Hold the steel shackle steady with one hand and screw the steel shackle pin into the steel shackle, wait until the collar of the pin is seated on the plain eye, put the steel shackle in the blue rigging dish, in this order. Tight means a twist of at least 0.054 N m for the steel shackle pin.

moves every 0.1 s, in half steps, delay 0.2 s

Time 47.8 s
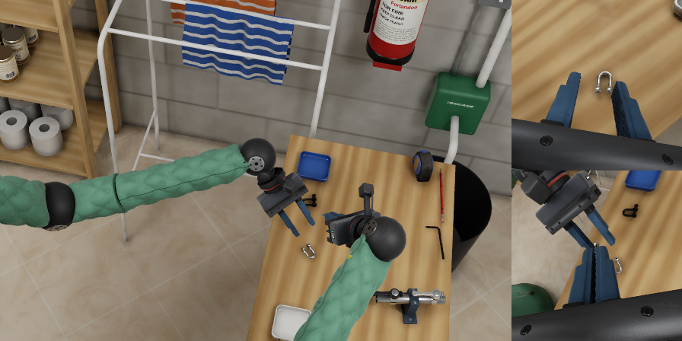C554 R561853478465567566592510539002e506863351 L552888491557569455419537455036e399883500

R518496470 L498496501559572454500
R520496467 L496496501559574454500
R519496465 L496496501561576451500
R518496468e504494499 L496498501561574451500
R520498467 L497496503563576451500
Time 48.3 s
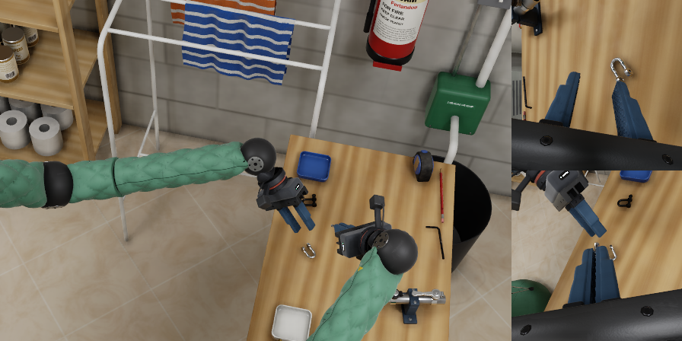C554 R567853470465567566592510539002e507862345 L552887491557569455440572535036e397877512

R520498467 L496496499561574453500
R521496465 L498496501561576451500
R520496467 L498496501561576451500
R518496468 L496496501559574454500
R516496468 L496494501558570454500
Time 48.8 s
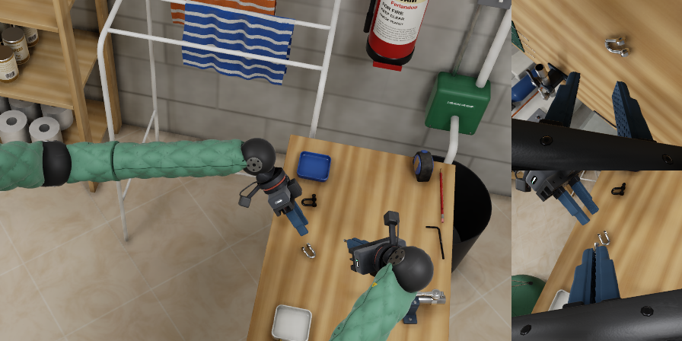C554 R573853461465567566592510539002e508861340 L552888491557569455519542589036e396870522

R516496470 L496496501554566457500
R512496478 L498498499538544474500
R506496486e504496513 L499500498522518496500
R502498493 L501506496516504512500
R499498498 L504508493519500522500
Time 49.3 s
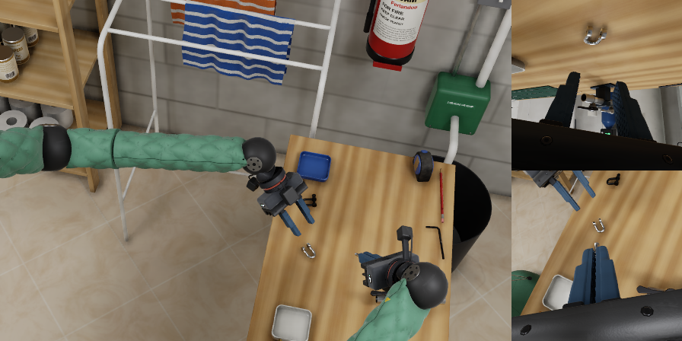C554 R578853453465567566592510539002e510859335 L552888491556570456573483566036e395864529

L504510493522498527500
L503510495523498529500
L502512493523498529500e570450482
L504512493525498528500
L504510493525498528500
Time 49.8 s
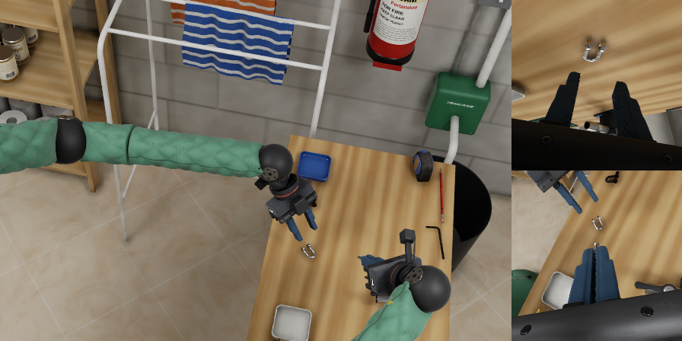C554 R579853452465567566592511539002e509859335 L554891489540586470577486562036e406855528

L502510491523500529500
L502510493523500529500
L504510493525498528500
L504510493524498526500
L504510491522500527500
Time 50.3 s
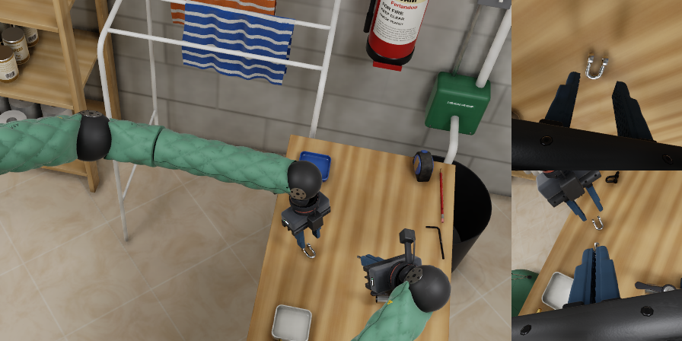C554 R579853452465567566592511539002e509859335 L555896487515598491580493560036e423843521

L502508493519500524500
L501504496515498516500
L498500499509498508500
L496498499503500503500
hold
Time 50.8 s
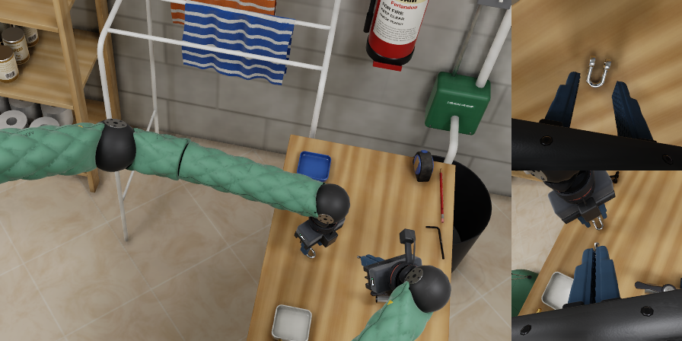C554 R579853452465567566592511539002e509859335 L557899485493599510580500560036e437835509

R496496501
hold
hold
hold
L496496499
hold
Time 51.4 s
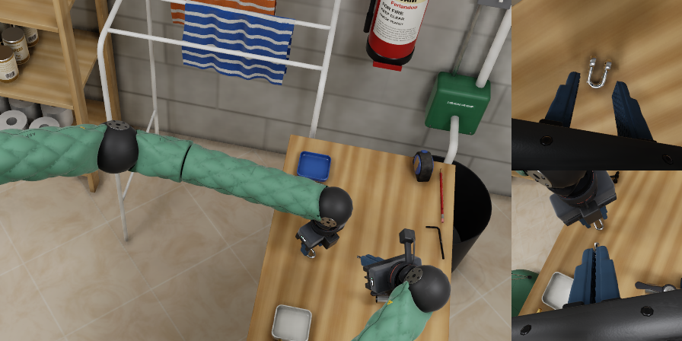C554 R579853452465567566592510539002e509859335 L557899485491599511580500560036e438835508

hold
L498498501
L498504501
R498496499 L496512501500502500500
L496520501
L496522501502502499500
L496518501
